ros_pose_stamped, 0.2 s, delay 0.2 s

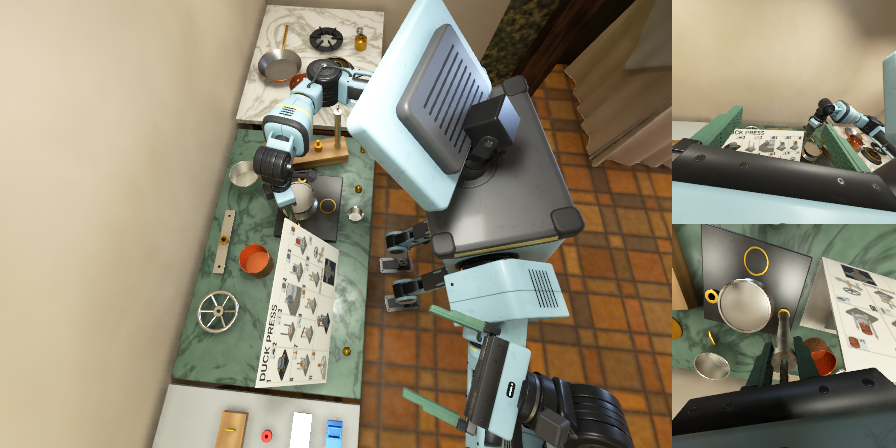R 507 -89 991, 0 0 -100, -30 95 0, 27. L 266 332 1329, 87 -47 -15, -46 -88 8, 110. Base. Camera 390 316 1801, -3 -37 -93, -100 8 0
right_pose: {position: {x: 0.5075, y: -0.0888, z: 0.9909}, orientation: {x: 0.150, y: -0.989, z: -0.002, w: 0.000}}
right_gripper: {position: 0.0274}
left_pose: {position: {x: 0.2656, y: 0.3318, z: 1.3286}, orientation: {x: 0.741, y: -0.156, z: 0.626, w: 0.186}}
left_gripper: {position: 0.1100}
base: {forward: 0.0000, left: 0.0000, turn_left: 0.000}

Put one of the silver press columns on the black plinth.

right_pose: {position: {x: 0.5065, y: -0.0886, z: 0.9853}, orientation: {x: 0.150, y: -0.989, z: -0.002, w: 0.001}}
right_gripper: {position: 0.0214}
left_pose: {position: {x: 0.2653, y: 0.3321, z: 1.3286}, orientation: {x: 0.741, y: -0.156, z: 0.626, w: 0.186}}
base: {forward: -0.0001, left: -0.0001, turn_left: 0.000}
